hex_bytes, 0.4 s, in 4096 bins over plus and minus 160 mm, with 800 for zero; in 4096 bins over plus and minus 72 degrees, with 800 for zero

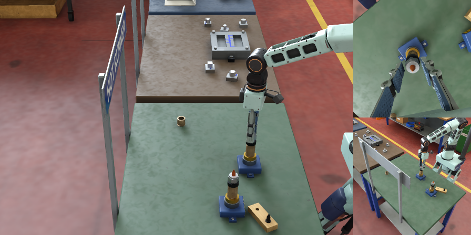R 252 1029 1476, -1 100 1, -31 1 -95, 42. Base. Camera 1179, 0 55 84, 100 1 0

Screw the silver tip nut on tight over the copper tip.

80080080080B804610B17800800800
